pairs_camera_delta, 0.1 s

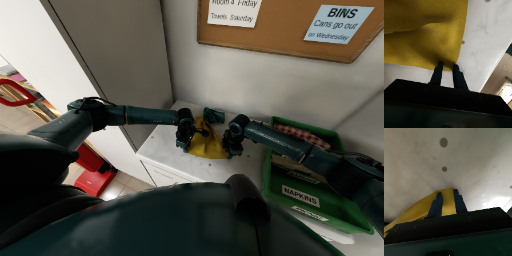R 176 124 641, 1 65 76, 10 75 -65, 26. L -25 99 663, 0 66 75, -40 69 -60, 24. Base. Camera 580, 0 -66 -75

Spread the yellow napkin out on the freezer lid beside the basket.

R: position x=+0 y=+3 z=+3 | L: position x=+0 y=+3 z=+3 | base forward=+0 left=+0 turn_left=+0.0
